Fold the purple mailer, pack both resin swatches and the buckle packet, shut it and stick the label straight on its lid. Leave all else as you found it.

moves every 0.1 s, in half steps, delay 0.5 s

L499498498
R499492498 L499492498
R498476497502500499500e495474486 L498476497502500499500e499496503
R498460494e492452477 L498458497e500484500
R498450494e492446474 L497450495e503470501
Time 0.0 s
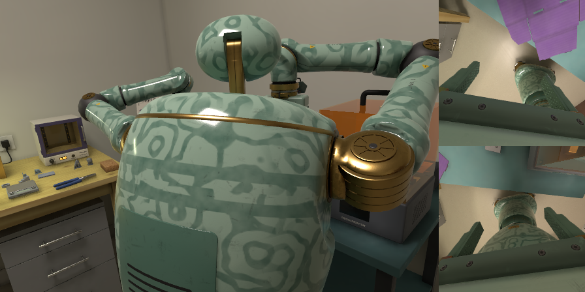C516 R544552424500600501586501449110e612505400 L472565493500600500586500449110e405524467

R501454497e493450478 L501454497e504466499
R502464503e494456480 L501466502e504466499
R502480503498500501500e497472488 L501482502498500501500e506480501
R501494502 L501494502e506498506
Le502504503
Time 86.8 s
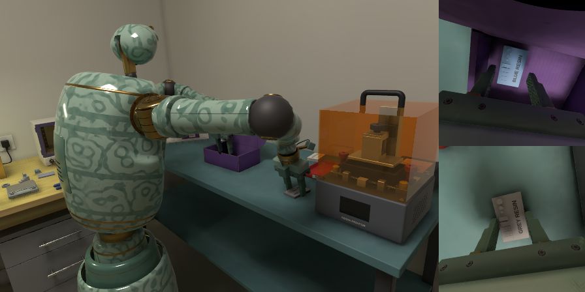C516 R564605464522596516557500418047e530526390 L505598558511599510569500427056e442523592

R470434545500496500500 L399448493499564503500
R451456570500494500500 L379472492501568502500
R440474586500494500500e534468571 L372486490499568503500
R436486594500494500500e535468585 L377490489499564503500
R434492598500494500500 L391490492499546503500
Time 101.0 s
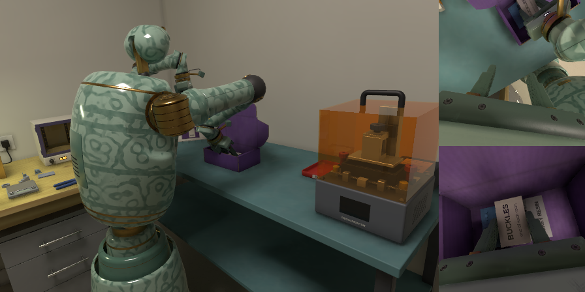C516 R512601555547577544568500427049e532520489 L469547562514599500492501400056e407499610

R495456496e505474489
R495450496
R496472498
hold
hold
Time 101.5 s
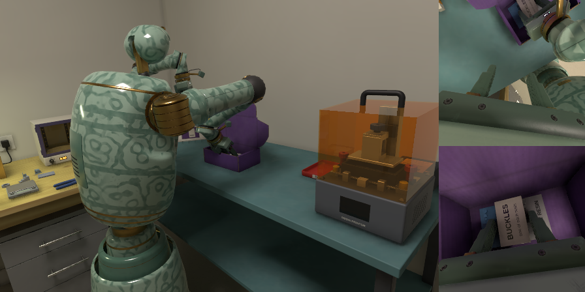C516 R512601555547577543568500427059e532520489 L469547562514599500492501400056e407499610

R499498498
R499482498 L511502509500506500500
R502456499 L536508529500514500500
R510436491500514507500 L559514545501532502484
R523426477502542521500 L574518552501554502500
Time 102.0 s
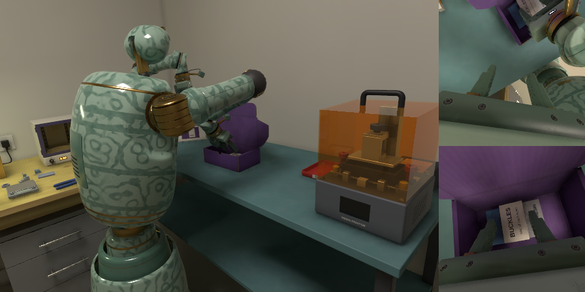C516 R512593555547577543568500427059e532516488 L469547562514599500492501400056e407499610

R537426463502566532481 L580520557503570501500
R550430452503580537500 L581520559503574501500
R558432444504586541500e530490441 L577518557503564501500
R560430438503590544500e531494435 L568516551503548501500
R558432439502590542500e526494439 L548512535502528499500
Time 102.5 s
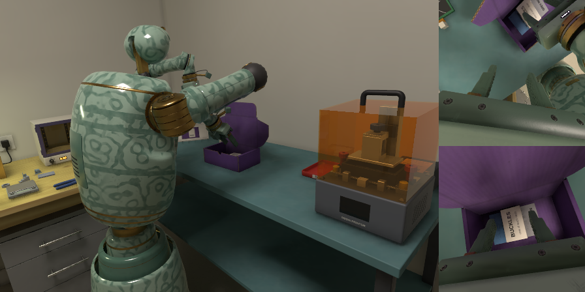C516 R513584553547578540562502422059e533511485 L478549568513599497475501403041e411503611

R556432443502588542500 L523506516502512499500
R555436453502586539500
R561444469503580537500
R560466493502560528500
R558494521500532514500
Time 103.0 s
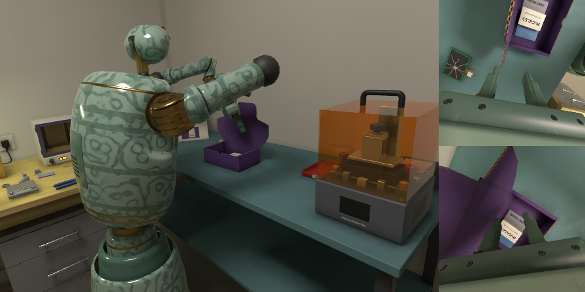C516 R529563538531595508481514403040e541505467 L499554583509599491428500431040e427514611

R540506531
R518504517
hold
R499500498
R498500501500500500500
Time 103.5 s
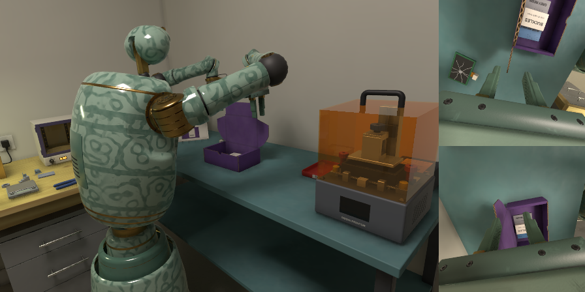C516 R543552533504600499428502431040e544505460 L500554584509599492427501432040e427515611

hold
hold
hold
hold
R499498498 L499498498
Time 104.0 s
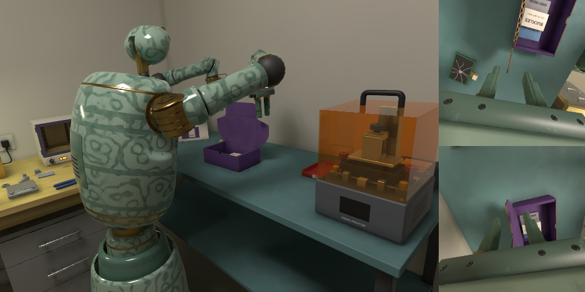C516 R547553536504600499427502432040e543505464 L500554584509599492427501432040e427515611

L501496497
hold
L499498498
hold
R499502498500500500490 L499504498502500499490
R498520497502500499500 L503520493503500498500
R498540497502500496488 L505540489502500496490
R499548498 L506548491
